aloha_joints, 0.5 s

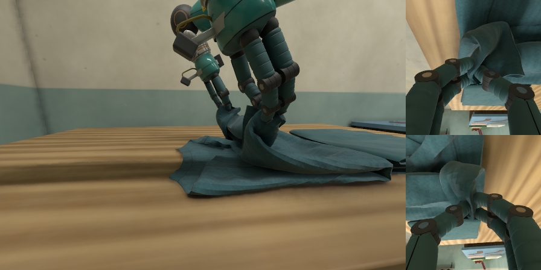R joints 141 60 -106 90 -79 104 -113, 544 -258 120, -8 -49 -87, 97 -22 3, 1, tips 0 -11 147, 12 7 147, -12 8 148. L joints 129 28 -71 109 -85 65 97, 327 -198 118, -8 -48 -88, 97 -23 4, 0, tips 0 9 147, 12 -7 148, -12 -6 148. Torso joints 325. Base. Head -22 12. Camera 174 -35 120, 91 -37 -21, -37 -93 0
[2.254, 0.490, -1.232, 1.897, -1.484, 1.126, 1.696, 0.00, 0.000, 0.009, 0.147, 0.012, -0.007, 0.148, -0.012, -0.006, 0.148, 2.470, 1.041, -1.842, 1.576, -1.379, 1.816, -1.977, 0.01, 0.000, -0.011, 0.147, 0.012, 0.007, 0.147, -0.012, 0.008, 0.148, 0.325, 0.000, 0.000, 0.000, -0.382, 0.210]

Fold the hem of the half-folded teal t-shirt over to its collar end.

[2.079, 0.617, -1.243, 2.024, -1.571, 0.982, 1.630, 0.00, 0.000, -0.008, 0.139, 0.012, 0.006, 0.142, -0.012, 0.007, 0.142, 2.454, 0.849, -1.961, 1.458, -1.350, 1.814, -1.950, 0.00, 0.000, 0.006, 0.139, 0.012, -0.005, 0.142, -0.012, -0.005, 0.142, 0.326, 0.000, 0.000, 0.000, -0.380, 0.210]
